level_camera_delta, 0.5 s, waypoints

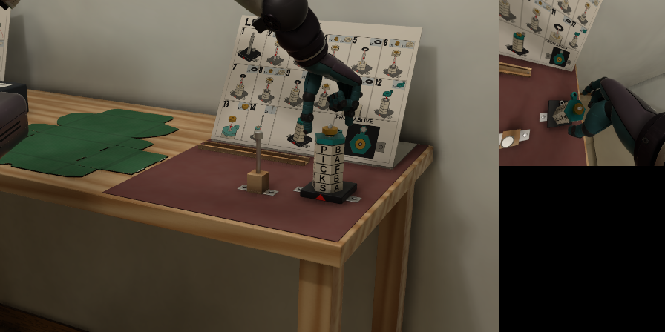R 142 329 1209, 0 100 0, 84 0 54, 52, tips 15 2 124, 15 93 125, 6 44 74, -10 40 66, -22 39 60. Base. Camera 465, 0 32 95, 100 -1 0

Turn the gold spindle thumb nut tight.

R503499500500500500504t500496500i503504500m500502514r500500500l500500500 B500500500
